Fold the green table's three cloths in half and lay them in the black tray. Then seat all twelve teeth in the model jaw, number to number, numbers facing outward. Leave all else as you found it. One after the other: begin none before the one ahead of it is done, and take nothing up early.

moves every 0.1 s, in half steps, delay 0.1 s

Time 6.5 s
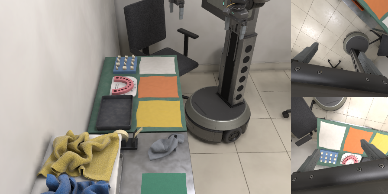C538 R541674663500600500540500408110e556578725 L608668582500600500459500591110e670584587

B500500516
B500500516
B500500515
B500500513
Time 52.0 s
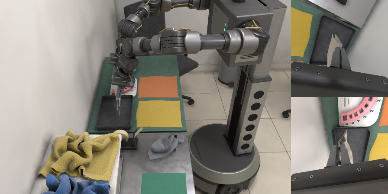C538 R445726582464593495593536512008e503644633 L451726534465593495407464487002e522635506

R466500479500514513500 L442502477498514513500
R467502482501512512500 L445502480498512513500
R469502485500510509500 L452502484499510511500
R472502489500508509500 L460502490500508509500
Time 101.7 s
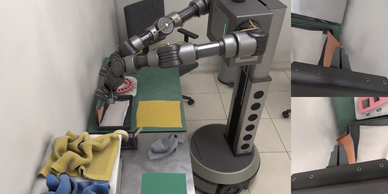C538 R428739577450587501587550499002e516665607 L428739528449586501414449501003e520656513

R521518499e484494528 L521518501
R522516500e479494539 L522518500
R528518502 L525520499
R535524501 L535526501
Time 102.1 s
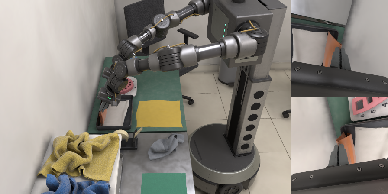C538 R433743577450587501587550499002e511664614 L432743528449586501414449501003e521656508

R540530499499500502500 L540530499
R543532498501500503500 L543532498501500503500
R546534497501500503500 L543534498
R543536498500500504500 L543534498500500504500
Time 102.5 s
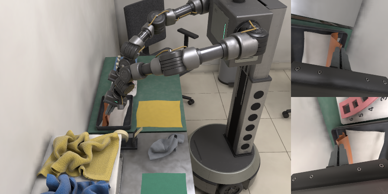C538 R441749577449586502586551499002e508665622 L441749528448586501414448501003e523658500

R539536501 L540534499500500504500
R538536500500500504500 L538536500500500504500
R533534500500500504500 L534536499500500504500
R529534499499500506500 L529534499501500507500
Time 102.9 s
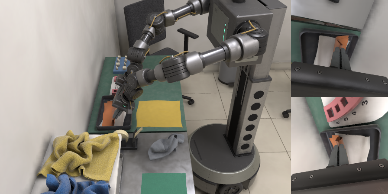C538 R450757577446584502584554499002e508669626 L449757528446584501416446501003e525661494

R525530499499500506500 L525530499
R524528500 L522528500500500504500
R520524501501500503500 L519524502
R515522501 L517522501
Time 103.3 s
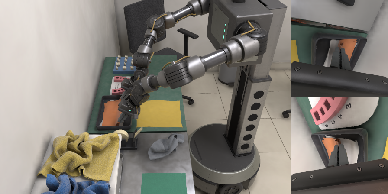C538 R455763577443582501582557499002e508674627 L454763528443582501418443501003e527665491

R513516500 L512516499
R509512500 L510512498e506516492
R507508499 L507508499e511520487
Le505512494
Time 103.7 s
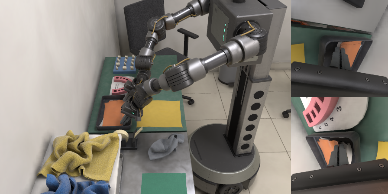C538 R457767577443582502582557499002e509676626 L457767528443582501418443501003e528669490

hold
hold
hold
hold
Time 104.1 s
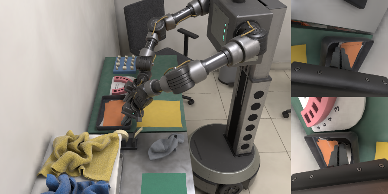C538 R457767576443582502582557499002e509676626 L457767528443582501418443501003e528669490

R500500500500500500516 L500500500500500500516
R497498501 L499498502
L497496501
R497498501 L496496500
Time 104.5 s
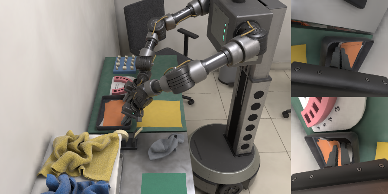C538 R457767576443582502582557499018e509675626 L457767528443582501418443501013e528669490

R497498501 L496496500
L497496501
R500494500 L500494500
R504492500 L504492500
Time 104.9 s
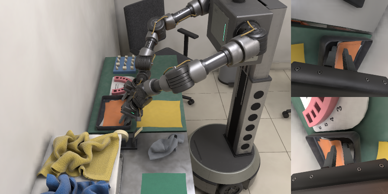C538 R457766576443582502582557499018e509675626 L456766528443582501418443501019e528668490

R509486500 L509486500
R511480501 L513480500
R513470500 L514472498
R515464501 L516466499
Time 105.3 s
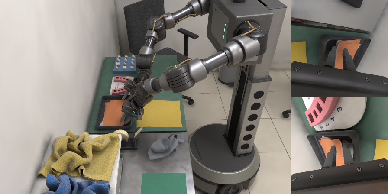C538 R458763576443582502582557499018e508672628 L458763528443582501418443501019e529665487

R516460499 L515458501
R516456499500500500503 L518456500500500500503
R528464498500500491500 L528464498500500491500
R537476498501500485500 L537478498499500484500
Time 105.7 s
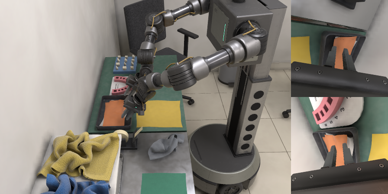C538 R462754576443582501582557499020e506667630 L462754527443582501418443501022e530659483

R525488499500500487500 L525488499499500488500
hold
hold
L500500500501500498500
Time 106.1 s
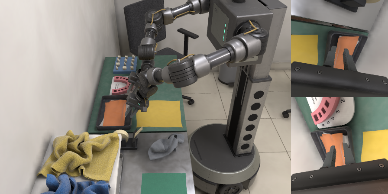C538 R466752576450586501586550499021e506666630 L466752527449586501414449501022e530656483

hold
hold
L500500500
hold
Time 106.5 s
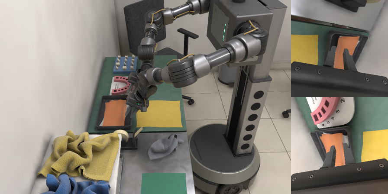C538 R466752576450586501586550499021e506666630 L466752527449586501414449501022e530656483

hold
hold
hold
L501500503
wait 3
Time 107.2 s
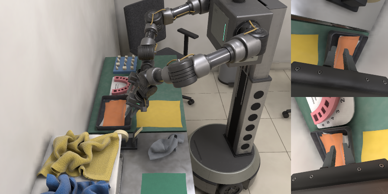C538 R466752576450586501586550499021e506666630 L466752528449586501414449501022e530656483

R521494499500500491500 L519494498500500491500
R538490498499500484500 L539488497499500484500
R546488497500500482500 L547488498498500481500
R546492497501500480500e498480495 L547494498499500479500
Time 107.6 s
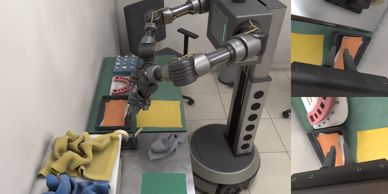C538 R473751576458591501591542499021e505665631 L472750527457590501410457501022e530653482

R546496497501500480500e498476495 L545498499501500480500
R543500498500500482500e498476495 L543502498500500482500
R545504499500500482500e499478493 L543504498500500482500
R545504499500500482500e499476493 L545504499500500482500
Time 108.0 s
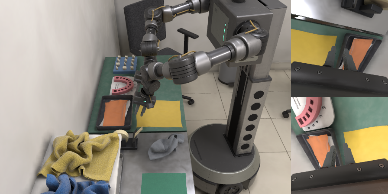C538 R482751575470595501595530499021e505660630 L482750527470595501405470501022e530651482

R545506499499502484500e500488496 L543504498499500484500
R543508498499502484500e500496500 L542506500499502484500
R544510501500500482500e500502496 L542510500499502484500
R542512500501500485500 L542514500499500484500
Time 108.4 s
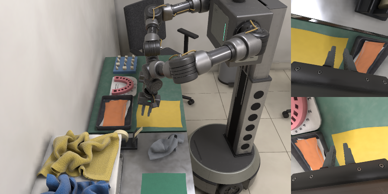C538 R492752575482598501598518498021e505658629 L491752527481598501402481502022e530651482

R543514498500502487500 L541516497499500484500
R545518499500502487500 L543516498501502485500
R543520498501502485500 L543520498500502487500
R543522498498500486500 L540524499500502487500
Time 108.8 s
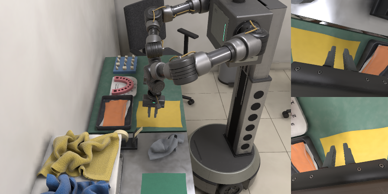C538 R501756575492600501600508497021e505662629 L500755527492600501400492503022e530653482

R543524498497500488500 L540526499500500487500
R539526501499502488500 L536526499499500488500
R524518500 L522516500
L509506500
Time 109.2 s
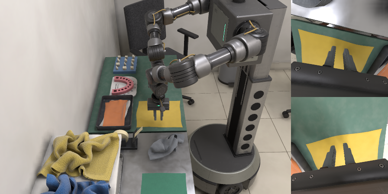C538 R508761575500600500600500496021e506667630 L507760527499600500400499503022e530656482

hold
hold
R500516500 L499516502
R500532500501498498500 L497532501
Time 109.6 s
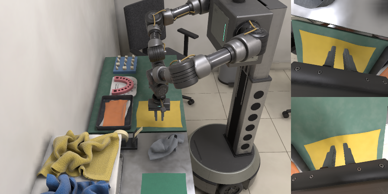C538 R508762575500600500600500496021e506668629 L507762527499600500400499503022e530657482

R500538500 L498538499501500498500
R498532499 L498532499
R500524500 L500524500
R501516503 L502518501
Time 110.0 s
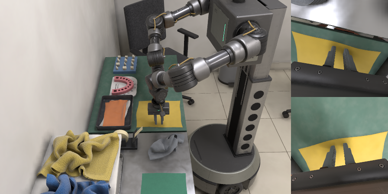C538 R508769575501600501600499497021e508672628 L507769527500600501400500503022e530662484

hold
R500502500 L500502500
R499500497498500499500
hold
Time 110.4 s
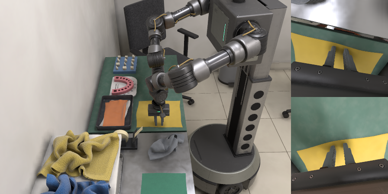C538 R508770575501600501600499497021e508673629 L507770527500600501400500503022e530663484

hold
hold
R502502501 L500502500
R502504501 L500504500
R500506500 L500506500
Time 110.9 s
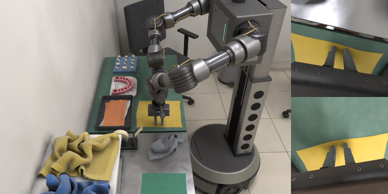C538 R508770575501600500600499497021e508674629 L507770527500600501400500503022e530664484

R499506502 L500506500
R500506500 L500506500
L500508500
hold
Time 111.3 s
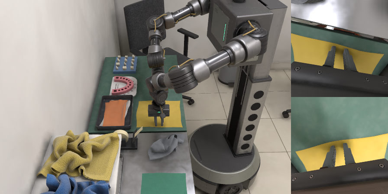C538 R508771575500600500600500497021e508674629 L507771527500600500400500503022e530664484

R500506500500500500497 L500508500500500500496
hold
L500506500
hold
R500506500500500500493 L500506500501500498494
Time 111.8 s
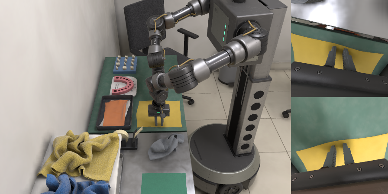C538 R508771575500600500600500497019e508674629 L507771527500600500400500503019e530664484

hold
R500506500500500500495 L500508500500500500496
hold
R499504502501500498497 L501506498500500500496
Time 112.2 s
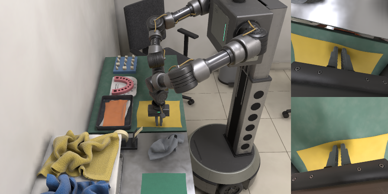C538 R509771575500600500600500497009e508674628 L506771527500600500400500503010e530664484

R497506501
R497506501500500500495 L500506500501500498495
L500508500
hold
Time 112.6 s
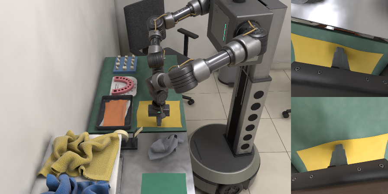C538 R508771575500600501600500497000e508674628 L507771527500600500400500503000e530664484

L500506500
hold
hold
L500508500500500500500
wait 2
R500500500 L501500498
R500494500498500499540 L501494498500500500540
R500492500498500499540 L501494498500500500540
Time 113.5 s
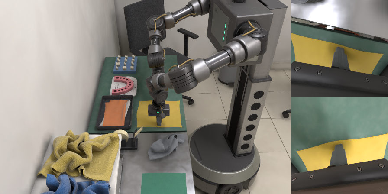C538 R508770575500600500600500497000e508674629 L507770526500600500400500503000e530664484

R500494500500500500540 L500494500500500500540
R502498501500500500540 L502498501500500500540
R500502500500500500538 L500500500500500500530
R500504500 L500504500
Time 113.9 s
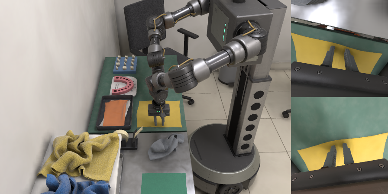C538 R509769575500600500600500497033e508673629 L507770526500600500400500503042e530663484

R500504500 L500504500
hold
R500502500
hold
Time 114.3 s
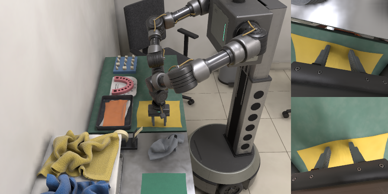C538 R508770575501600500600499497050e508674629 L507770526500600500400500503050e530664484

L500502500
hold
R500502500 L500502500
R502504501 L500504500
